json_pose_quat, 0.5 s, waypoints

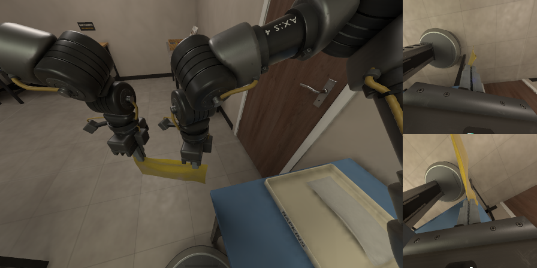R 377 18 993, -1 1 -100, 99 -14 -1, 2. L 404 196 994, -1 0 -100, 99 -14 -1, 2. Base. Head 0 43. Camera 137 0 1345, 73 0 -68, 0 -100 0
{"right": {"position": [0.377, 0.018, 0.993], "rotation": [0.004, -0.754, -0.657, 0.001], "gripper": 0.002}, "left": {"position": [0.404, 0.196, 0.994], "rotation": [0.003, -0.755, -0.656, 0.003], "gripper": 0.002}, "base": [0.000, 0.000, 0.000], "head": [0.001, 0.750]}

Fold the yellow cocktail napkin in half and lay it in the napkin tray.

{"right": {"position": [0.375, 0.018, 0.995], "rotation": [0.001, -0.754, -0.657, -0.002], "gripper": 0.000}, "left": {"position": [0.401, 0.195, 0.994], "rotation": [0.002, -0.755, -0.656, 0.001], "gripper": 0.000}, "base": [0.012, 0.000, -0.021], "head": [-0.002, 0.750]}
